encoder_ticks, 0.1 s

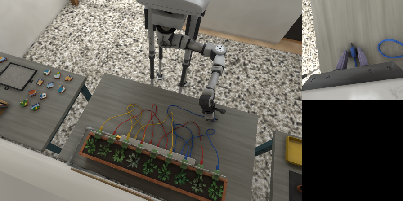R joints -91 91 92 97 114 93 -101, 619 454 15, -4 43 -90, 100 9 0, 30. Torso joints 602. Base. Camera 1179 252 1169, -42 -18 -89, -33 94 -3
1009,3087,3094,3156,3346,3108,899,30,602,0,0,2048

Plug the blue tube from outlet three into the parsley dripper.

1009,3087,3094,3156,3346,3108,899,0,602,0,0,2048
